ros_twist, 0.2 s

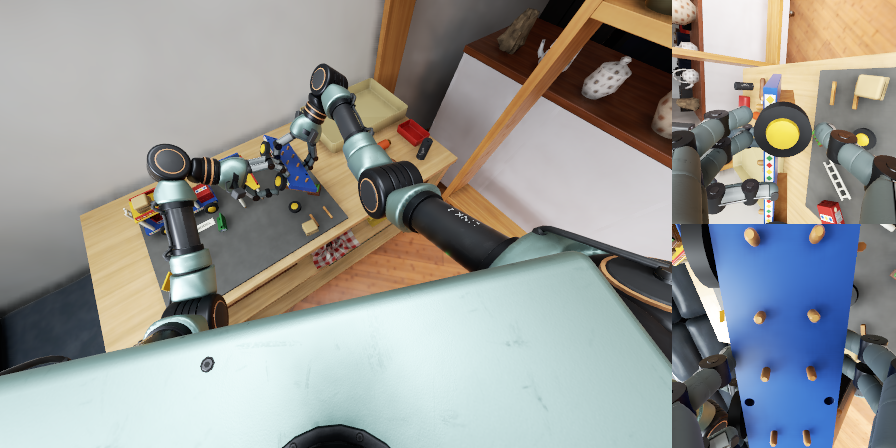R 602 26 1000, -23 58 -78, 14 -78 -61, 81, tips 0 -46 145, 12 52 146, -12 52 146. L 515 61 1031, 12 -80 -58, -25 54 -80, 52, tips 0 35 145, 12 -34 147, -12 -35 147. Base. Camera 117 -13 1511, 45 -10 -89, -21 -98 0

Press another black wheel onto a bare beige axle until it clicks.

right_twist: {linear: {x: 0.000, y: 0.000, z: 0.000}, angular: {x: 0.00, y: 0.00, z: 0.00}}
right_gripper: {position: 0.067}
right_thumb: {thumb_x: 0.000, thumb_y: 0.000, thumb_z: 0.000}
right_index: {index_x: 0.000, index_y: 0.000, index_z: 0.000}
right_middle: {middle_x: 0.000, middle_y: 0.000, middle_z: 0.000}
left_twist: {linear: {x: 0.002, y: 0.003, z: 0.004}, angular: {x: 0.00, y: 0.00, z: 0.00}}
left_gripper: {position: 0.054}
left_thumb: {thumb_x: 0.000, thumb_y: -0.004, thumb_z: 0.005}
left_index: {index_x: 0.000, index_y: 0.000, index_z: 0.000}
left_middle: {middle_x: 0.000, middle_y: 0.000, middle_z: 0.000}
cmd_vel: {linear: {x: 0.000, y: 0.000}, angular: {z: 0.00}}
